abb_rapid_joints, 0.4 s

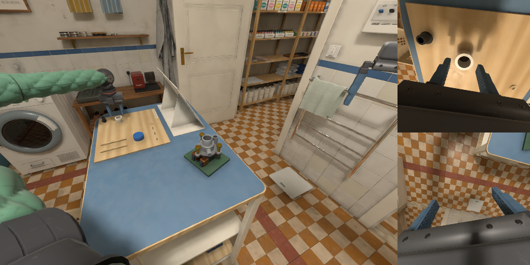R joints 111 51 -81 119 -66 105 -93, 598 -188 1215, 0 0 -100, 24 97 0, 110. L joints -38 100 28 83 99 -80 -140, 661 832 920, 0 0 -100, 67 -75 0, 53. Torso joints 597. Base. Head 26 36. Camera 139 42 1372, 73 35 -59, 44 -90 0
T_ROB_R: MoveAbsJ [110.8,50.7,-80.8,119.2,-65.7,104.9,-93.2], vmax, fine, tool0;
T_ROB_R: g_MoveTo 110.0;
T_ROB_L: MoveAbsJ [-37.7,99.6,27.6,83.3,98.6,-80.4,-140.4], vmax, fine, tool0;
T_ROB_L: g_MoveTo 52.8;
Set_torso [597.1];
Set_base [0.0,0.0,0.0];
Set_head [25.9,35.6];

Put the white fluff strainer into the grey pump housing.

T_ROB_L: MoveAbsJ [-38.6,99.8,27.4,83.3,98.8,-79.3,-140.3], vmax, fine, tool0;
Set_base [-0.1,0.0,0.0];
